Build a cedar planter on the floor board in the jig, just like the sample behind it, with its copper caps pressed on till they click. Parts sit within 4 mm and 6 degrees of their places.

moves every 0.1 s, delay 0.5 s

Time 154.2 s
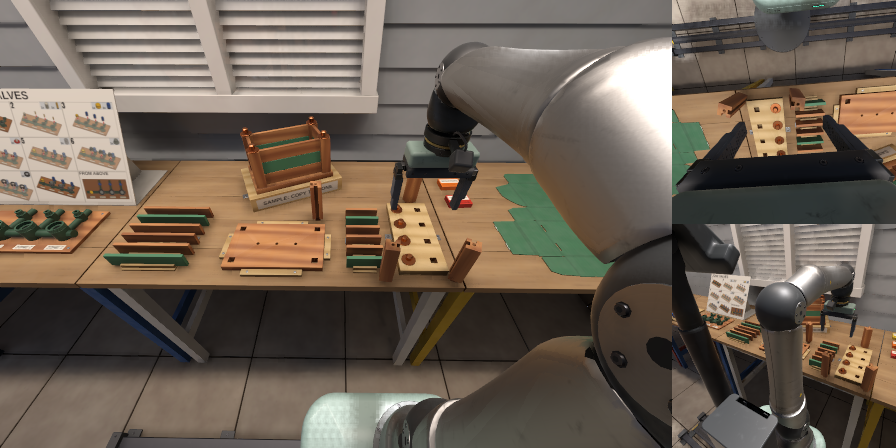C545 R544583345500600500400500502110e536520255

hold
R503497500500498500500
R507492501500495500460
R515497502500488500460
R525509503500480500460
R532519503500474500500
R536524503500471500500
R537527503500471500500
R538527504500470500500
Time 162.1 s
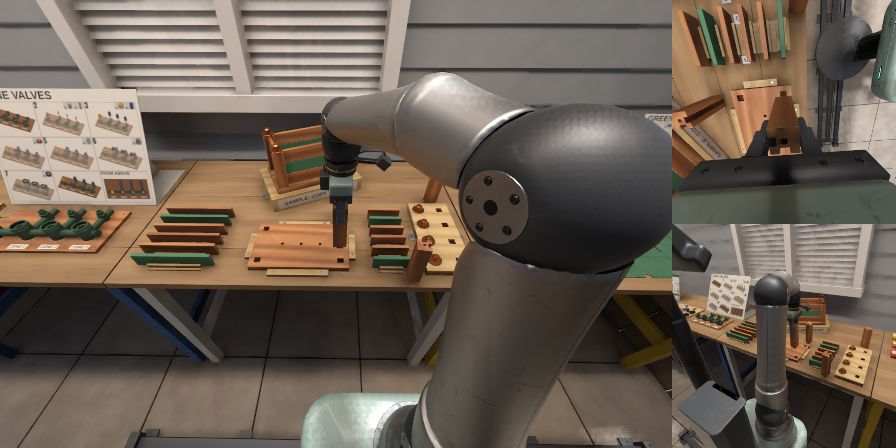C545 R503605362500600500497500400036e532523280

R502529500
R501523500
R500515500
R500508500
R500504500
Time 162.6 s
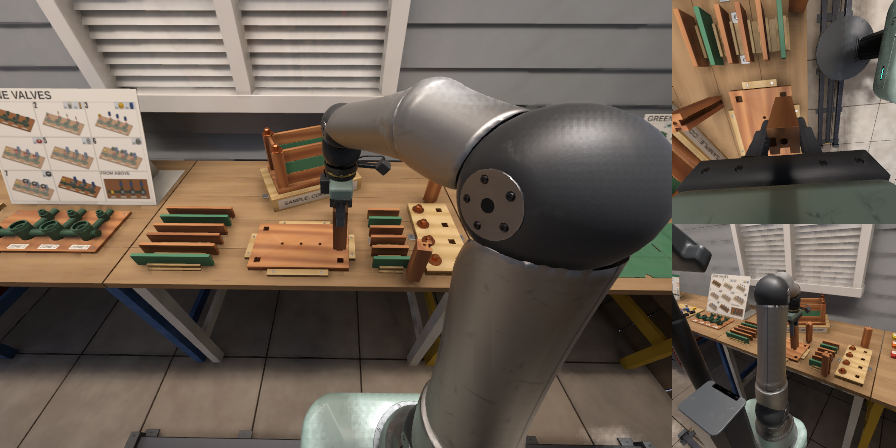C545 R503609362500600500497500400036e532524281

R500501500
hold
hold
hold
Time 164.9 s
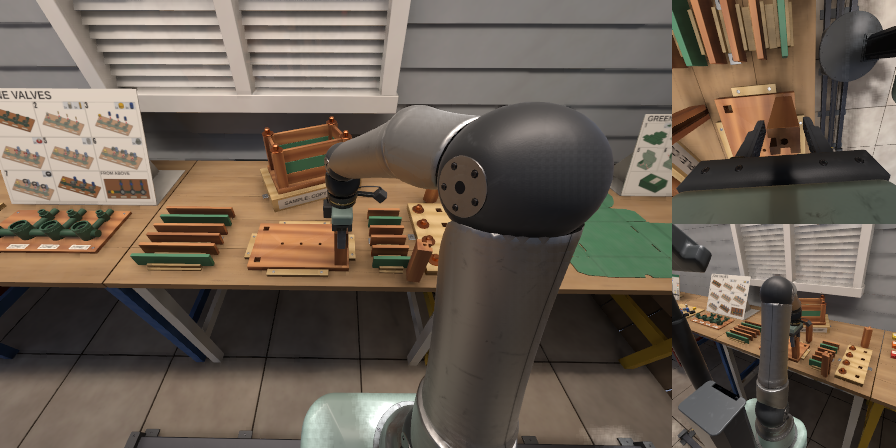C545 R504626363500600500497500400058e532526288

R504476499
R513465496500501500500
R525461494500502500500
R539467490500503500500
R550479487500505500500
R557491485499505500500
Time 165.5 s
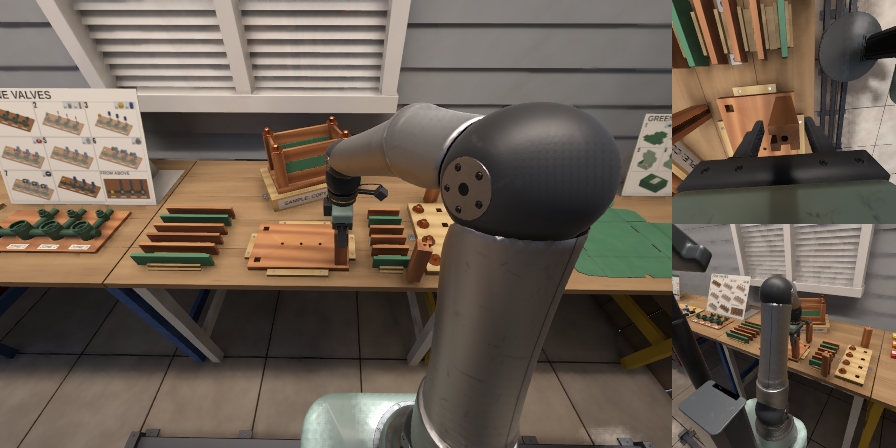C545 R504623363500600500497500400058e532526287

R559498484499504500500
R558503485500505499500
R555504485500505499500
R545505488500503500500
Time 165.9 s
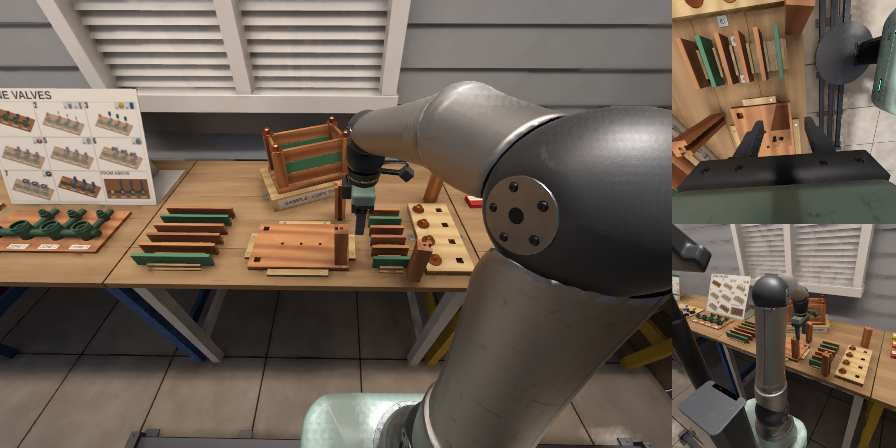C545 R517608359500600500494500400058e535522276

R533507491500502500500
R517510495500502499500
R506512498
R501510500
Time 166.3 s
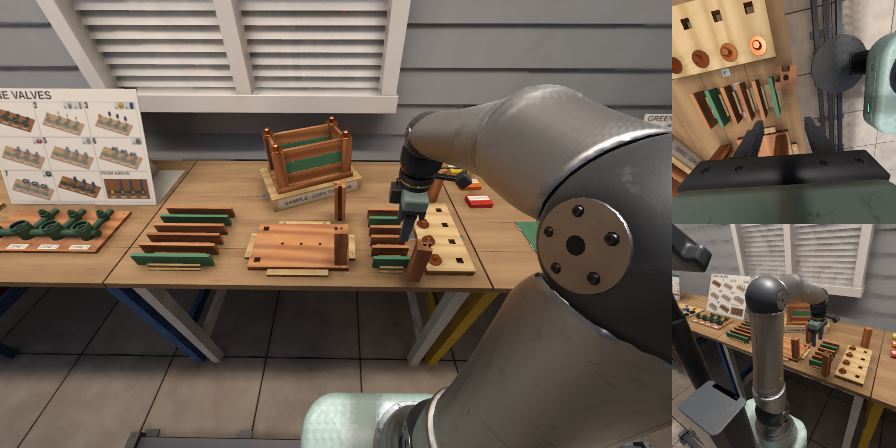C545 R543608352500600500486500401058e537521267

R500505500
hold
hold
hold
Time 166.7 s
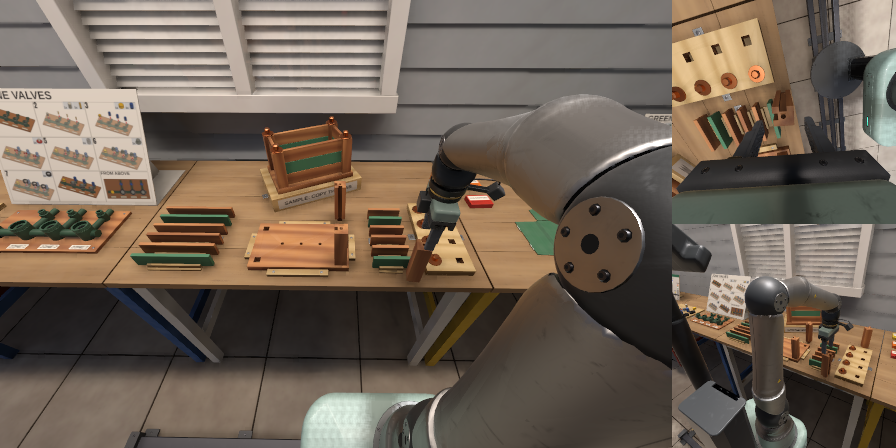C545 R555611349500600500483500401058e539521265

R500508500
R500517500
R500523501500501500500
R500525501
R500521500500501500500
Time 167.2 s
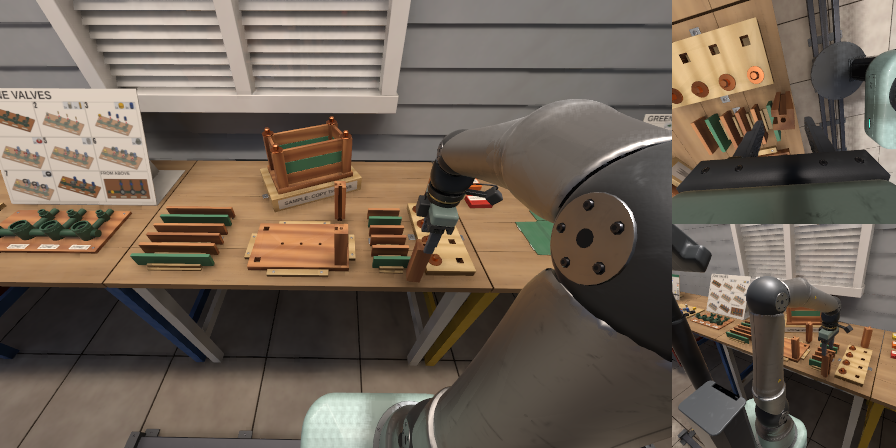C545 R555613349500600500483500401058e539521266

R500514500
R500508500
R500504500
hold
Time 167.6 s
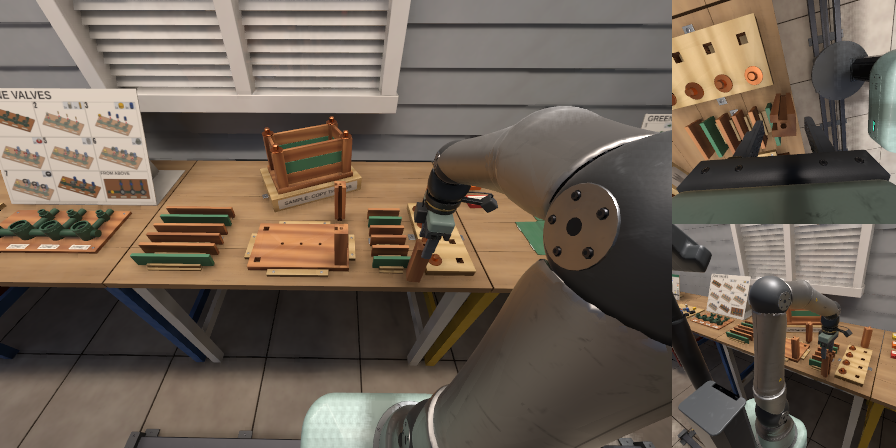C545 R555620349500600500482500402058e540521269

hold
R500500500500500500460
R500500500500500500460
R500500500500500500463
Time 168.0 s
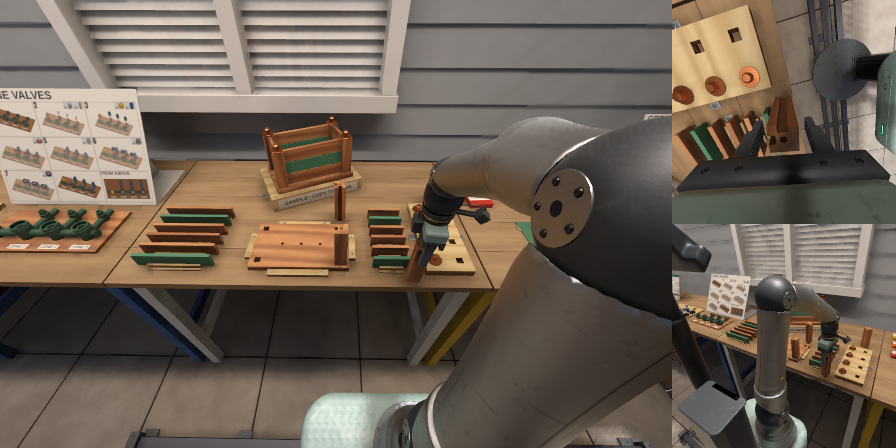C545 R555627349500600500481500402058e540522272

hold
hold
hold
R500488500
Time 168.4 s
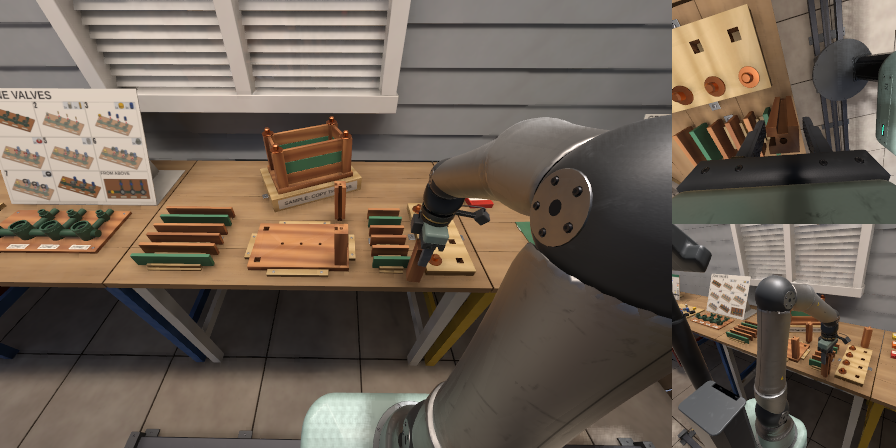C545 R555627349500600500481500402037e540522273

R499473501500501500500
R495458502500502500500
R490448504500504500500
R481444506500507500500
R472446509499510500500
R463454513499514500500
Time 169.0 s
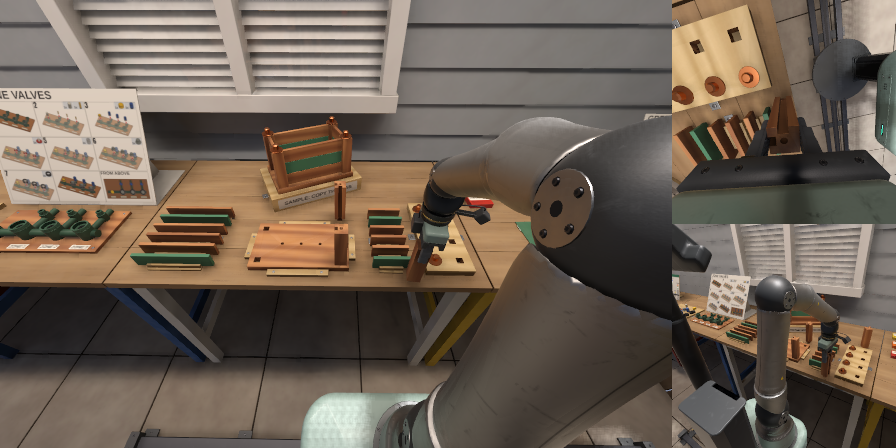C545 R555625349500600500481500402036e540521271

R456463516500517501500
R450472518500519501500
R447480519500520500500
R445488520500521500500
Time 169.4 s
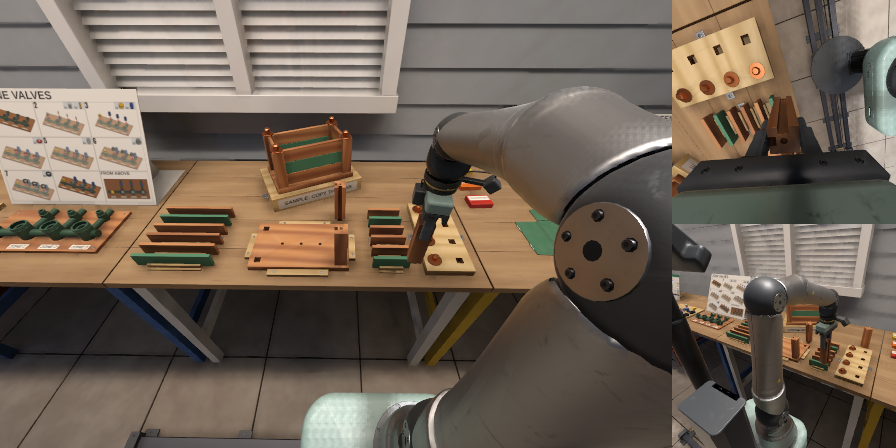C545 R550604351500600500475500403036e538520264

R444493519500521500500
R444497519500521500500
R444501520500522501500
R444503520500522501500
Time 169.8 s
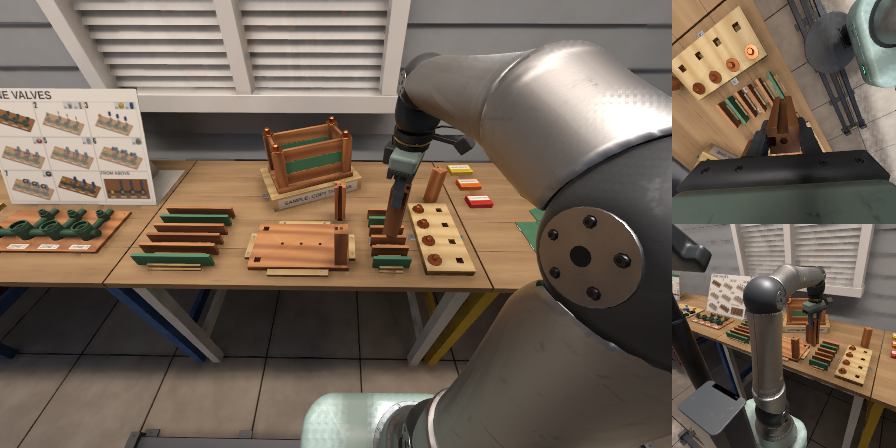C545 R532586357500600500452500412036e537521267

R444503520501521500500
R443504519501521500500
R444504519500522501500
R444506520500522501500
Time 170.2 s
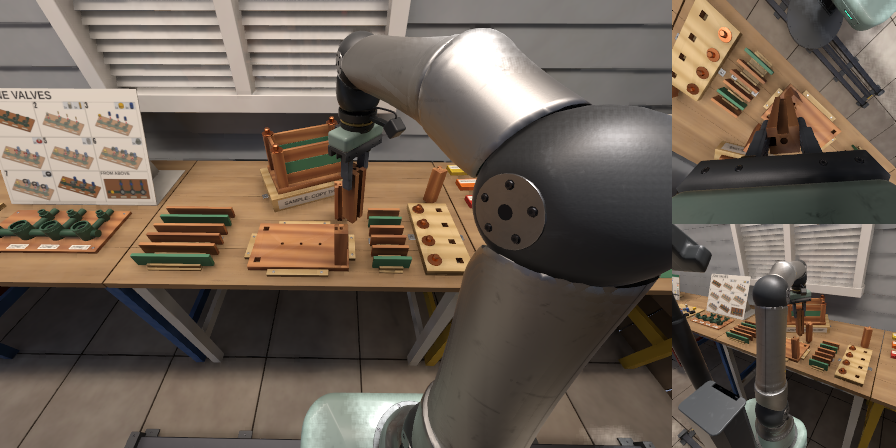C545 R507582366501600499427500432036e533523280

R445510521500520500500
R446517522500519500500
R450524523501517500500
R459535523501512500500
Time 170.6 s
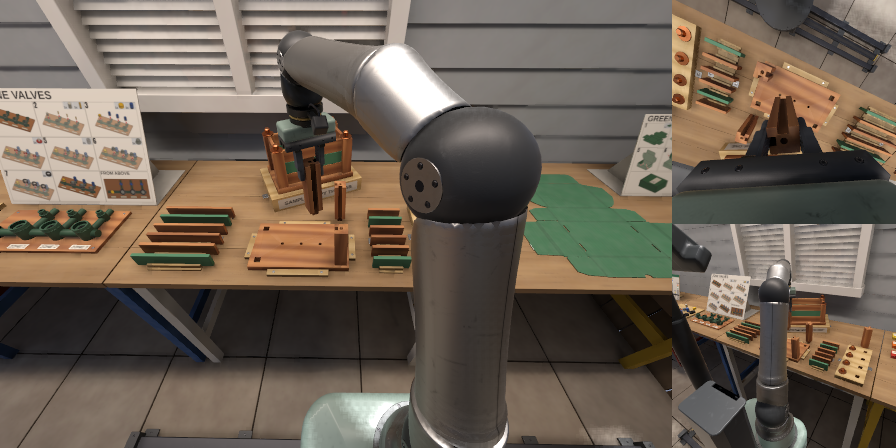C545 R483584375500600500409500459036e524530295

R469546523501508501500
R480551522500504501500
R487549518
R493539511
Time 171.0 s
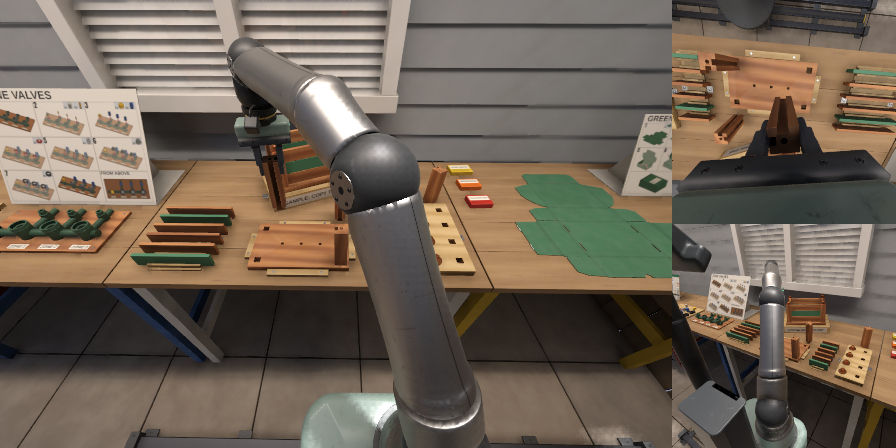C545 R458588384500600499401500489036e508543311

R498525504
R501512501
R501505500
R500501500
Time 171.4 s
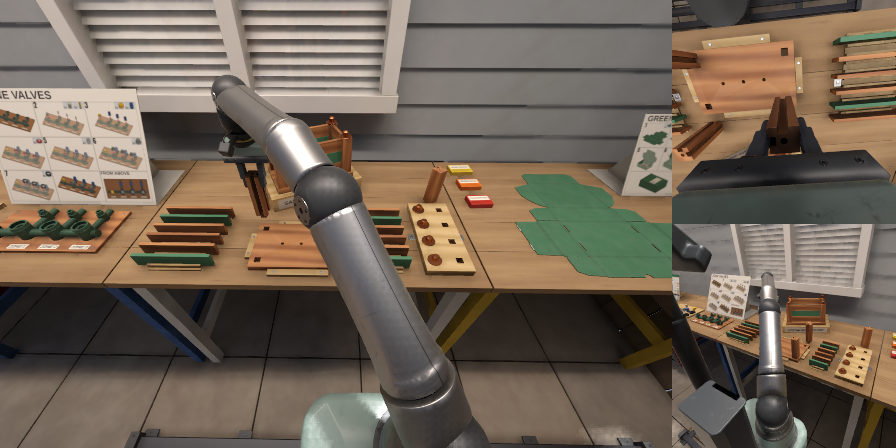C545 R444607394500600499400500503036e496560322

R500500500
hold
hold
R499501500
